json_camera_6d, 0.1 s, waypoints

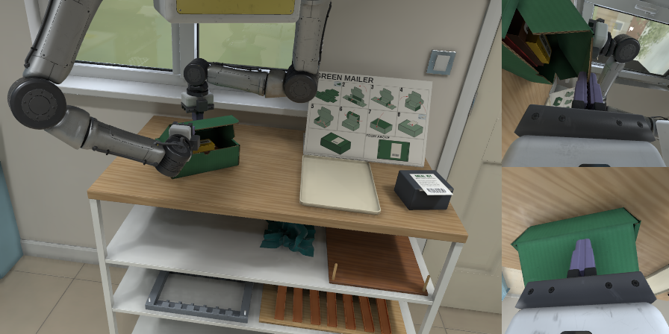R -178 -148 1382, -6 87 49, 88 -19 44, 0. L -182 -104 1190, 9 -47 88, 6 -88 -47, 2. Base. Camera 659, 6 -88 -48
{"right": {"position": [-0.178, -0.148, 1.382], "rotation": [-0.479, -0.458, 0.749, 0.876, -0.192, 0.443], "gripper": 0.000}, "left": {"position": [-0.182, -0.104, 1.190], "rotation": [-0.994, -0.093, 0.052, 0.058, -0.878, -0.474], "gripper": 0.002}, "base": [0.000, 0.000, 0.000]}

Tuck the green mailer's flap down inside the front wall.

{"right": {"position": [-0.177, -0.143, 1.378], "rotation": [-0.478, -0.459, 0.749, 0.876, -0.183, 0.447], "gripper": 0.000}, "left": {"position": [-0.187, -0.089, 1.212], "rotation": [-0.948, -0.294, -0.126, 0.282, -0.580, -0.764], "gripper": 0.000}, "base": [0.000, 0.000, 0.000]}
